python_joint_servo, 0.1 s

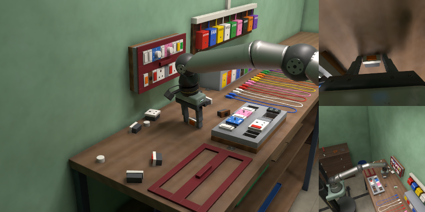R joints 1 69 0 37 -10 76 -74, 756 -55 17, -4 -16 -99, 97 -26 0, 58. Torso joints 433. Base. Camera 199 909 546, 55 -74 -39, -81 -59 -1
arm.servo_j([0.024, 1.211, -0.003, 0.645, -0.167, 1.326, -1.293])
arm.gripper.move(0.058)
torso.move(0.433)
base.move(0.000, 0.000, 0.000)

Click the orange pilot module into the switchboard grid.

arm.servo_j([0.024, 1.209, -0.003, 0.652, -0.167, 1.321, -1.292])
